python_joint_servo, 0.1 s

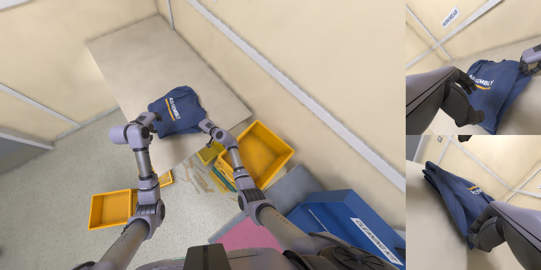R joints 12 -5 63 -137 35 118, 568 -36 27, 25 17 -95, 79 54 31, 0, tips 13 42 122, 21 51 126, 5 52 126, -11 47 121, -28 48 109. L joints 13 -3 109 14 -81 -14, 546 197 188, 10 -12 -99, -94 30 -14, 47, tips 15 -16 124, 23 -78 125, 5 -78 125, -14 -78 122, -35 -78 110. Torso joints 627. Base. Camera 216 -6 834, 36 -4 -93, -11 -99 0
right.servo_j([0.217, -0.085, 1.102, -2.386, 0.618, 2.057])
right.gripper.move(0.000)
right.move_thumb(0.013, 0.042, 0.122)
right.move_index(0.021, 0.051, 0.126)
right.move_middle(0.005, 0.052, 0.126)
right.move_ring(-0.011, 0.047, 0.121)
right.move_little(-0.028, 0.048, 0.109)
left.servo_j([0.226, -0.058, 1.910, 0.238, -1.406, -0.246])
left.gripper.move(0.047)
left.move_thumb(0.015, -0.016, 0.124)
left.move_index(0.023, -0.078, 0.125)
left.move_middle(0.005, -0.078, 0.125)
left.move_ring(-0.014, -0.078, 0.122)
left.move_little(-0.035, -0.078, 0.110)
torso.move(0.627)
base.move(0.000, 0.000, 0.000)

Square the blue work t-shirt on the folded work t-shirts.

right.servo_j([0.210, -0.075, 1.142, -2.445, 0.650, 2.125])
right.move_thumb(0.021, 0.079, 0.100)
right.move_index(0.019, 0.025, 0.112)
right.move_middle(0.005, 0.036, 0.118)
right.move_little(-0.029, 0.049, 0.109)
left.servo_j([0.226, -0.059, 1.910, 0.237, -1.406, -0.246])
left.move_ring(-0.013, -0.078, 0.122)
left.move_little(-0.034, -0.079, 0.110)
